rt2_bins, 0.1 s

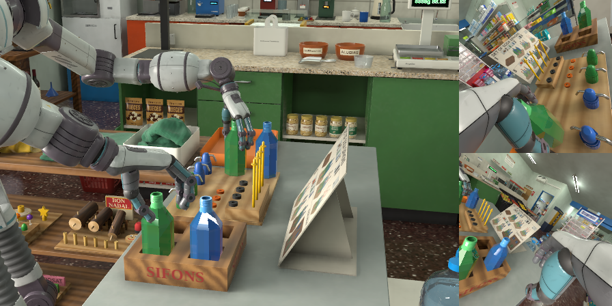R 481 -446 256, 30 10 -95, 89 32 32, 49, tips 22 23 153, 30 93 154, 6 93 154. L 688 400 128, 0 0 -100, -50 86 0, 87, tips 22 -4 154, 34 -111 155, 10 -111 155. Camera 538 -1571 743, 6 95 -32, 100 -6 1

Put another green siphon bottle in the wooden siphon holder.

0 128 128 128 128 128 128 149 128 128 128 128 128 128 128 128 128 128 128 127 128 128 128 69 128 128 128 128 128 128 128 128 128
